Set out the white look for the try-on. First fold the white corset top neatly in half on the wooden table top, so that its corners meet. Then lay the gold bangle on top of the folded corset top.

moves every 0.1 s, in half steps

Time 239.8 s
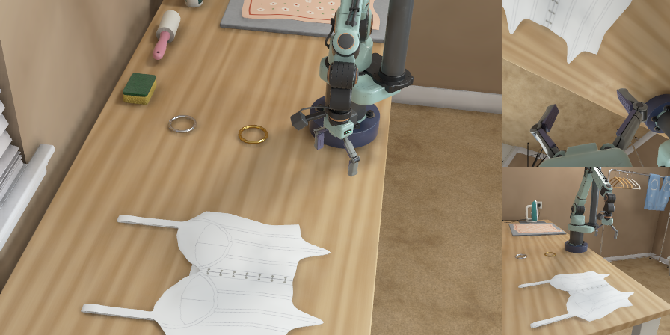C539 R544758573500600500443500582092e554669628

R500500500500500500492
R487512500500508500500
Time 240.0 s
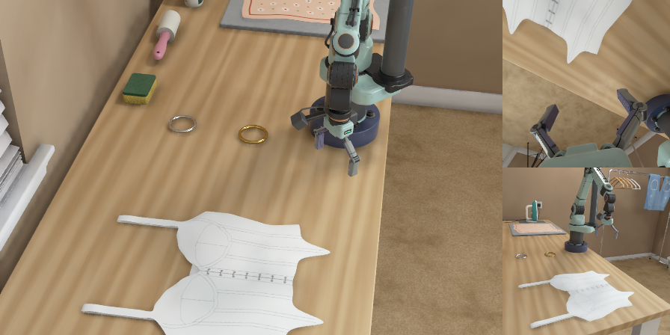C539 R544758573500600500443500582092e554669628

R467530500497522499480
R441554501496540500500
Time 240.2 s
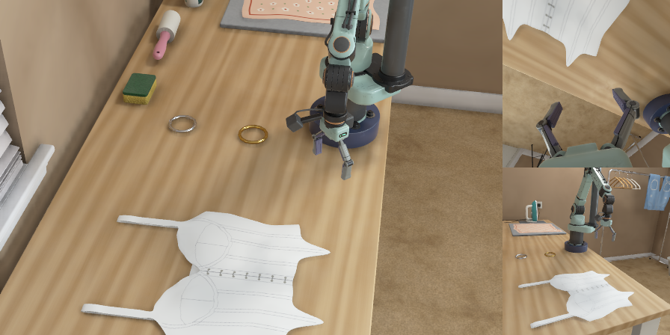C539 R541760573500600499448501586075e553670628

R419576502495554498476
R402590504495564498500
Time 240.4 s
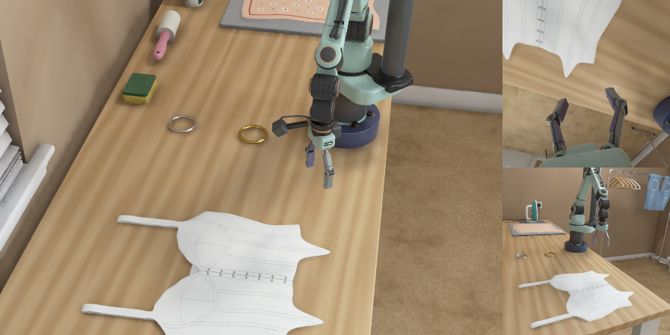C539 R534767573500600498462502593059e550672625

R395598502493570499485
R398594503493568499500
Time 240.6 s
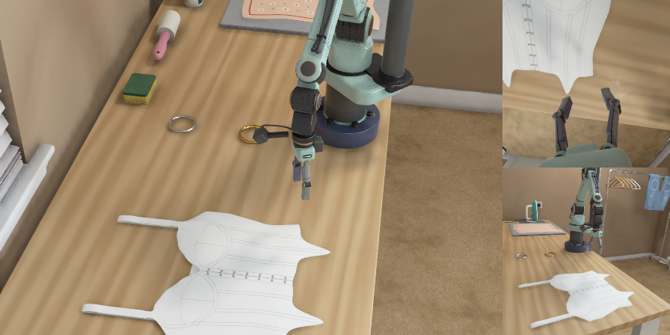C539 R526775573500600496481504598049e545676621

R407586504493562499493
R422572503494552501500
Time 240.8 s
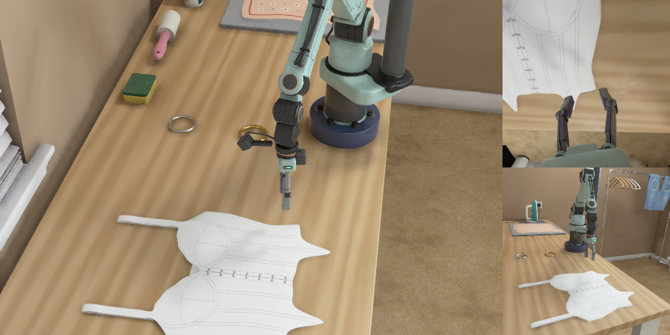C539 R518782573500600494498506600044e540680618

R439556502496542500500
R459538502497528499500
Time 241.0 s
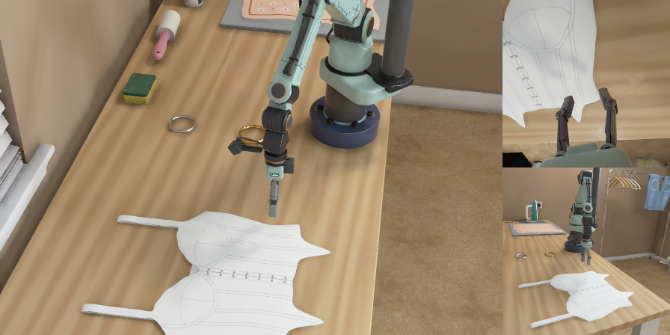C539 R514785574499600493508507599044e536684616

R476520500
hold
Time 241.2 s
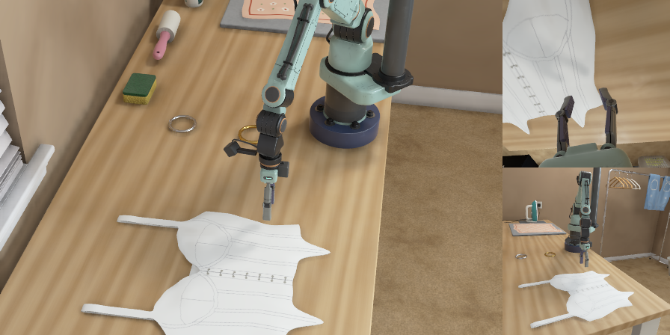C539 R511788574499600493514507599044e534685615

hold
hold
R502504499
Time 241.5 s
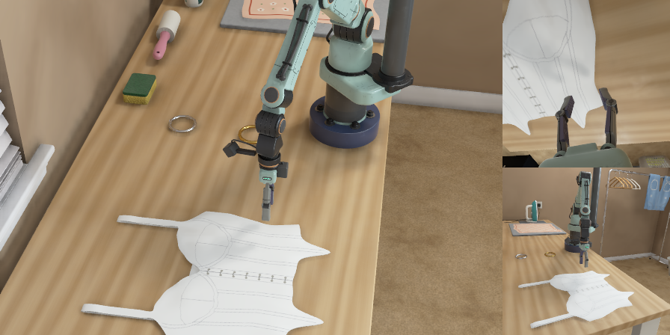C539 R511788574499600493514507599044e533686615

R501520497
R501540497
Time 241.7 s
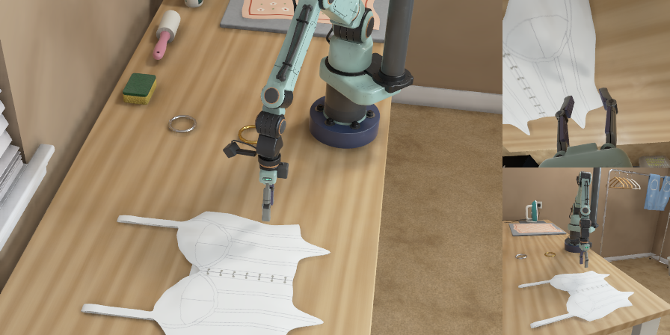C539 R511789574499600493514507599044e533686615

R498554496
R499560498
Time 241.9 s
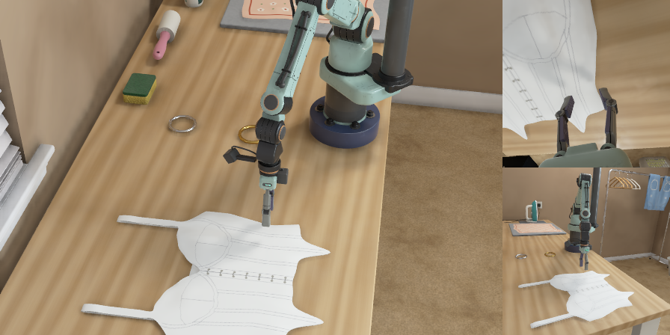C539 R511793573499600493514507599044e532689613

R499552498
R499542498
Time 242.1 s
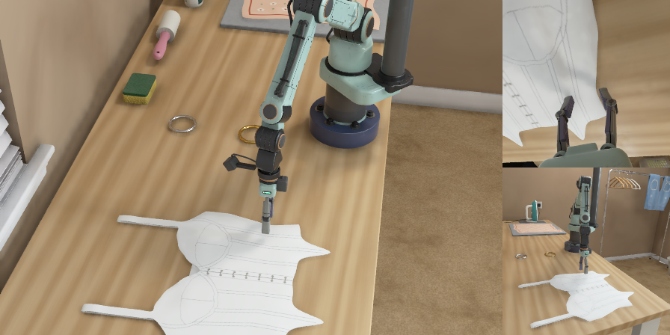C539 R511798573500600493514507599044e531692611

hold
hold
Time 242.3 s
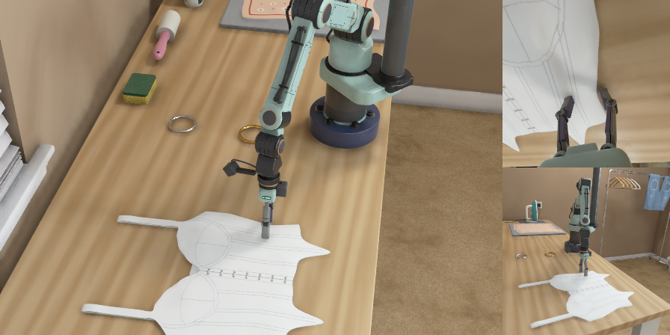C539 R511800573499600493514507599044e530694610

R500504500
hold
R500502500
hold
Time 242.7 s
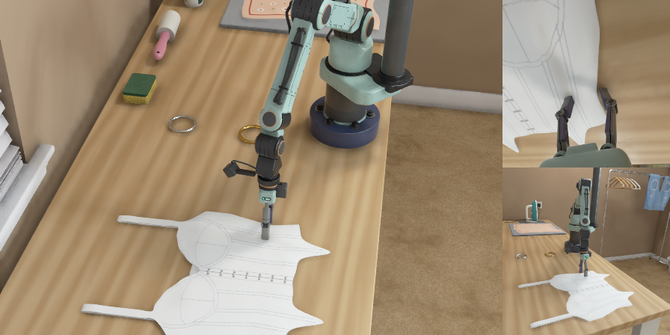C539 R511801573499600493514507599044e530694610

R500502500500500500485
hold
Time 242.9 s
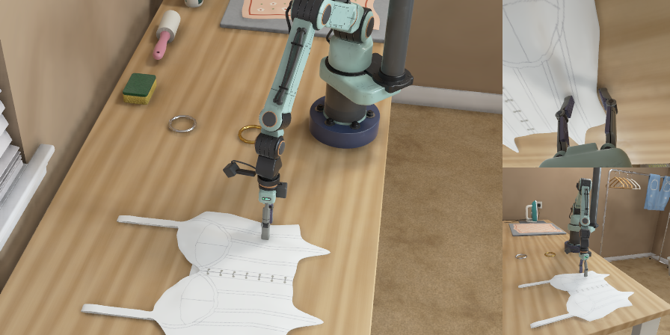C539 R511800573499600493514507599041e530694610

hold
hold
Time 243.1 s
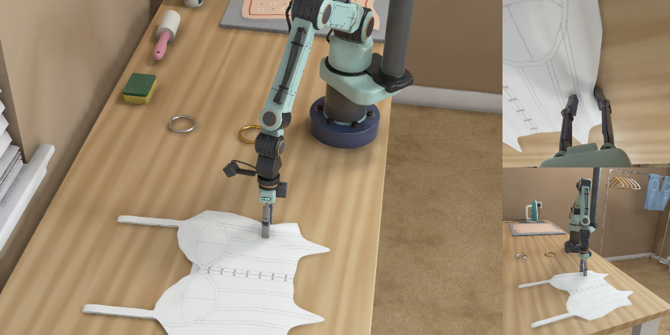C539 R511800573499600493514508599030e531694610

hold
hold
R501502502500500500490
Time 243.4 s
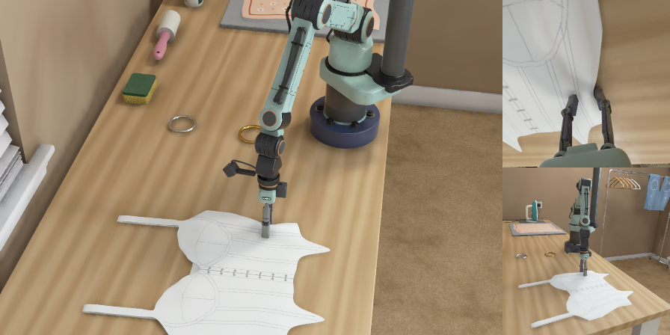C539 R511800573499600492514508599030e530694610

R501502502500500500490
R501500502500500500490
